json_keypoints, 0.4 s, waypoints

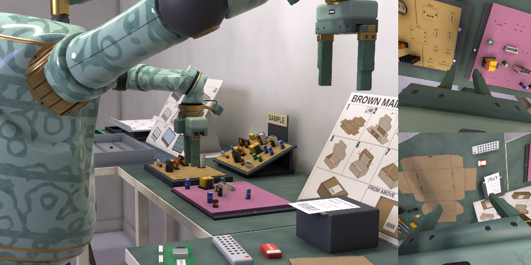R 508 -425 323, 0 0 -100, 0 100 0, 110. L 440 233 76, 0 1 -100, 9 -100 -1, 39. Base. Camera 26 -1262 374, 28 95 -14, 96 -28 0
{"right": {"points": [507.7, -425.2, 442.6, 507.7, -490.3, 322.6, 507.7, -360.3, 322.5]}, "left": {"points": [440.2, 232.3, 195.6, 443.0, 204.3, 75.4, 437.5, 262.6, 75.9]}, "base": [0.0, 0.0, 0.000]}

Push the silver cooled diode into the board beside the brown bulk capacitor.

{"right": {"points": [507.4, -425.4, 442.4, 507.4, -490.4, 322.4, 507.4, -360.4, 322.4]}, "left": {"points": [472.2, 81.9, 187.1, 475.2, 53.4, 66.9, 469.8, 111.7, 67.2]}, "base": [-0.1, -0.1, -0.001]}
